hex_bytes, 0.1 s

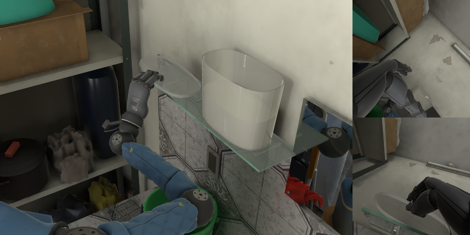R -70 614 1126, 52 -5 85, -3 -100 -4, 0, tips 17 40 123, 24 56 124, 6 54 125, -13 53 121. L -442 370 862, 98 -4 -20, -20 6 -98, 96, tips 17 13 122, 29 -106 124, 6 -107 125, -18 -107 121. Camera 2237, 0 56 83, 100 0 0

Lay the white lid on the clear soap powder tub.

7E6931804800800800FFF800800800800800800800800800800800800800800800800800800000800800800800800800800800800800800800
